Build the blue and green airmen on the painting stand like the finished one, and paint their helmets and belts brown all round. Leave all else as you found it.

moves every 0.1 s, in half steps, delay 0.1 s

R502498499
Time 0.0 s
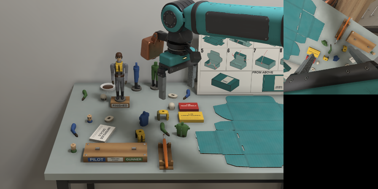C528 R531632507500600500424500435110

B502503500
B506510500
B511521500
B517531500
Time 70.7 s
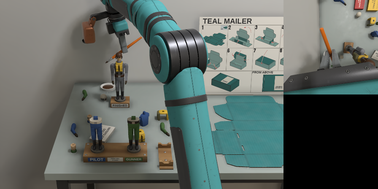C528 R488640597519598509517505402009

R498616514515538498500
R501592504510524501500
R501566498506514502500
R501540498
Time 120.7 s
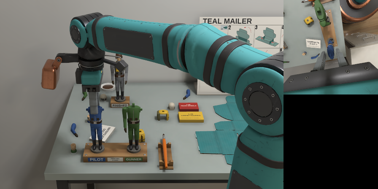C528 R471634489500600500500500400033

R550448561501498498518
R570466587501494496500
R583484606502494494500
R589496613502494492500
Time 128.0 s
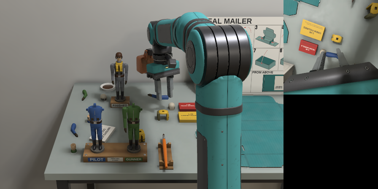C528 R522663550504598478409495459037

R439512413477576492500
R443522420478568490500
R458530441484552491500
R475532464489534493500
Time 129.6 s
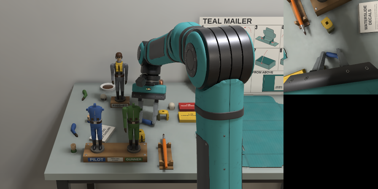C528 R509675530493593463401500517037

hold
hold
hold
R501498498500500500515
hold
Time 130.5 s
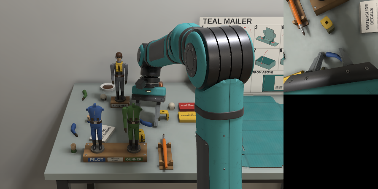C528 R509675530493593463401500517052

R504448516503496503500
R504438522507490506500
R507442519517478513478
R508462508531462525500
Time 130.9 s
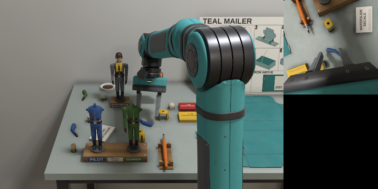C528 R510665534492594467401495511050

R511480497541450532500
R508490492548446536500
R506498491551448535500
R505500491553448533500
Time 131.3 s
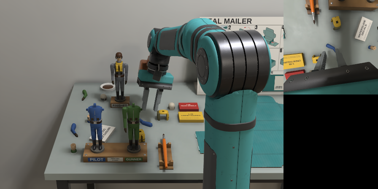C528 R511663534478597489407476474030

R506500491556450530500
R505500491559452528500
R505500491559454526500
R503500488562454525500
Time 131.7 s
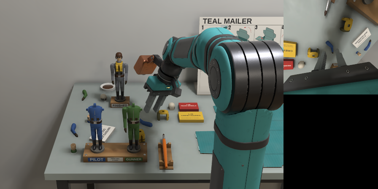C528 R512664532460590514426477437030

R505498489558458522500
R506498487553464519500
R505500489544472514500
R505500491531480508500
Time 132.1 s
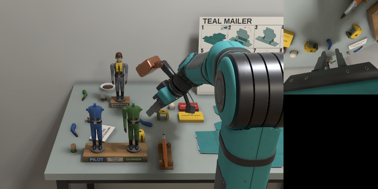C528 R513664530443576531446494416030

R504500495519488505500
hold
hold
hold
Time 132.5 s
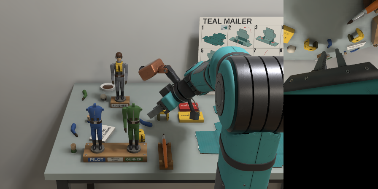C528 R513664530440572534450500413030

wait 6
R494514498500504500500
R487532501500508500500
R484544504
R486542507
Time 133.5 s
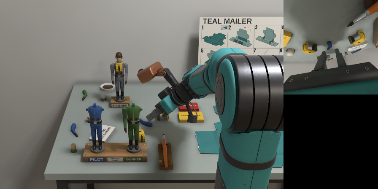C528 R511669530441572536448500415030

R490534506
R493524502
R496512499
hold
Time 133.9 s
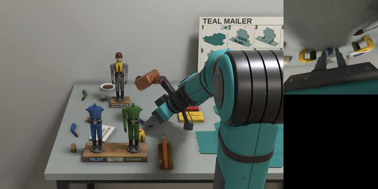C528 R510675532441572536447500415030

hold
R501496498500500500470
hold
hold
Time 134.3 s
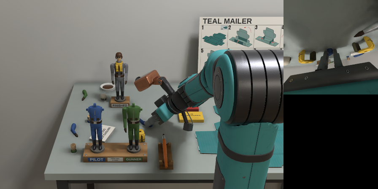C528 R510675532441572536447500415014

hold
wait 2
R496466493491508502507
R492434483482518505500
R485408471467532508500
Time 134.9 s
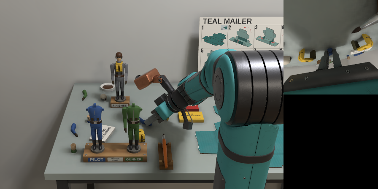C528 R509670531442573535443494418014

R481404462456542511500
R477406456446552514507
R475408454443558518500
R473412453441562519500
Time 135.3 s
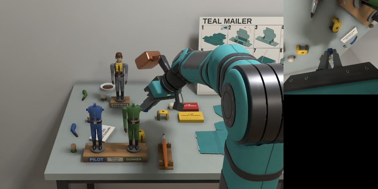C528 R505652523445579529423467445014

R473418453439562519500
R473422453439562519500
R473424453441564519500
R472426451441564519500
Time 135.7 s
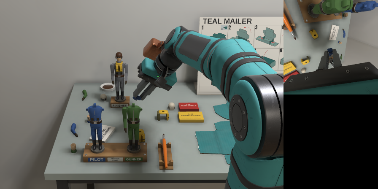C528 R500638515446582519416445497014

R470428450441564519500
R469430448441562519500
R467432445441562519500
R463440438439562519500
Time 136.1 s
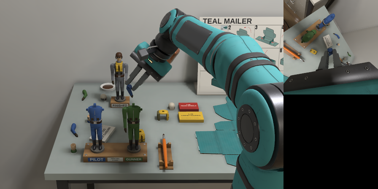C528 R494625505442581511434445551014

R458450433439562519500
R456482432437560518500
R458524435437560518500
R468564450439556519500
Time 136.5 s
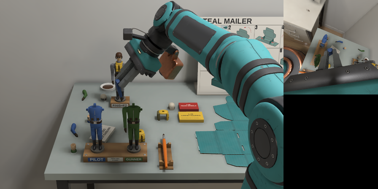C528 R486621493436577504468468589014

R478588467443552520500
R490584485454542517500
R496566493466530511500
R501538496482516505500
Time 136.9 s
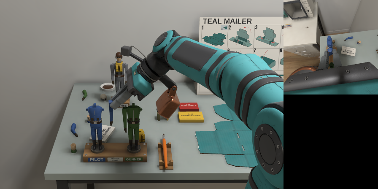C528 R483636489429570500497497600014

R501518496
hold
hold
hold
hold
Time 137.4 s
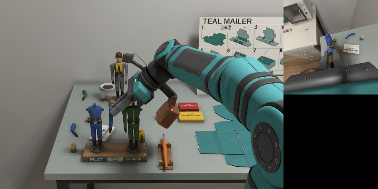C528 R483638489428569500500500600014

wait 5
R502498501
hold
hold
hold
R492500498502502501500
R482500499504502499500
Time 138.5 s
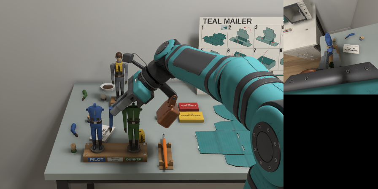C528 R483638489428569500500500600014

R478500498
R482498499
R490498499
hold
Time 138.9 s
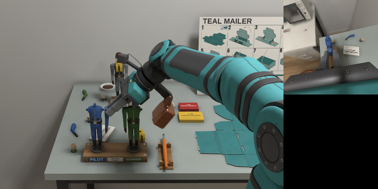C528 R479639489428570502501498600014

R499498498
hold
hold
R496500499500500500490
R492500498
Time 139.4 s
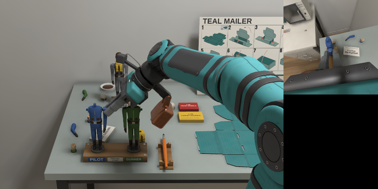C528 R479639489428570502501498600014

R492500498
hold
hold
R500500500
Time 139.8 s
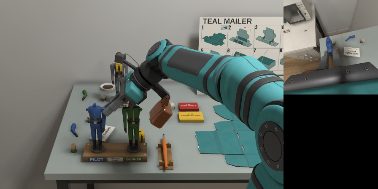C528 R478638489429570502500498600014

R504498499
hold
R504498499
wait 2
R504498499500500500513
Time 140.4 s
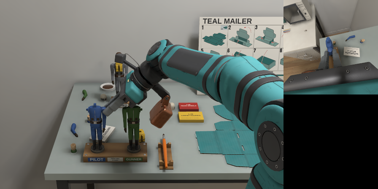C528 R478638489428570502500498600014

hold
hold
hold
R512488501502498499500
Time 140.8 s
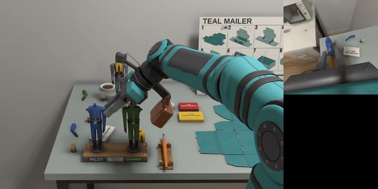C528 R479638489428570501500498600027

R531470508507496498500
R534468534520486489503
R515484575539470478500
R493508604555458467500
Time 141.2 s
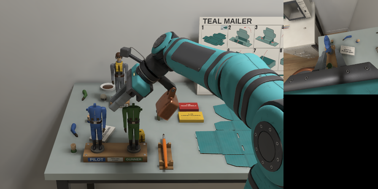C528 R483634495433574504491486599030

R480520611562452463500
R477524599562450461500
R477524591562448461500
R474524586560448460500
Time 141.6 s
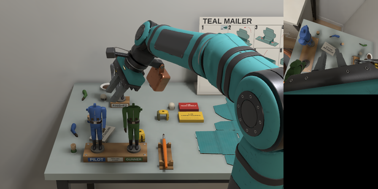C528 R479639515450585516454458578030

R475524584559448460500
R473522584559448458500
R473522584557448457500
R471524583556448455500
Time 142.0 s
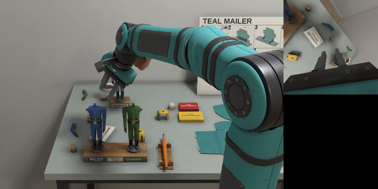C528 R474644531465587534421453539030

R470524587554448455500
R467524591554448453500
R464526596555448451500
R457528604552452454500
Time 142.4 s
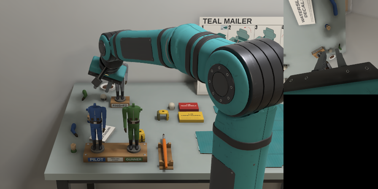C528 R468649548476581553403475495030

R450534615545458458500
R446540622533470470500
R443544625519484484500
R444544622
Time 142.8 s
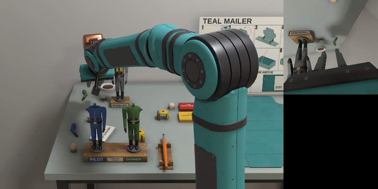C528 R458656571480573566404500471030

R446542614
R456534594
R467524568
R481512540
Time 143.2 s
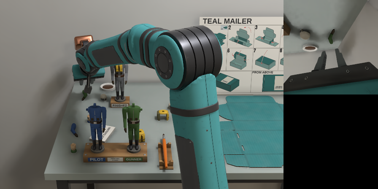C528 R450663589480573566404500471030

R491504516
hold
hold
hold
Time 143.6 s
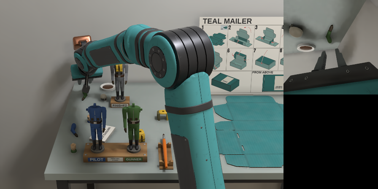C528 R448664592480572566404500471030

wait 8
R499496498
hold
hold
hold
R497514503500498500500
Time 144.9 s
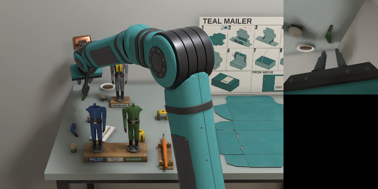C528 R448664592480572566404500471030

R494530509502498499500
R492544514
R494542513
R497532510
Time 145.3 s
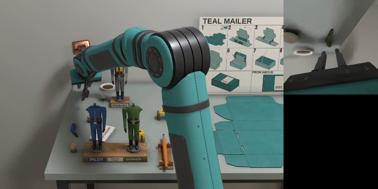C528 R447671594480572567405500470030

R498520506
R499510502
hold
hold
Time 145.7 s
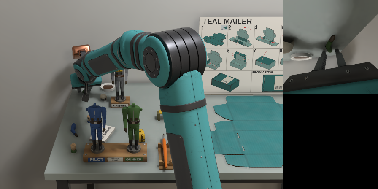C528 R447675595479572567405500470030

R499496498500498500470
hold
hold
R500498500
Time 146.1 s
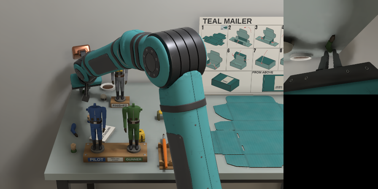C528 R447675595479572566405500469013

hold
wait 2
R501476488493496496507
R499458473486488492500
R497456443482472491500
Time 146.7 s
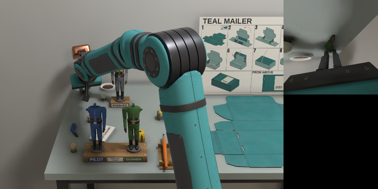C528 R447673594479574564405501468014

R493476419479458492507
R492490409486450498500
R489498412498450508500
R490500423510456515500
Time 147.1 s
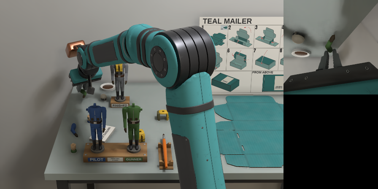C528 R445669580467581549417501444014

R493500440517468515500
R497500458516480511500
R498500477511490507500
hold
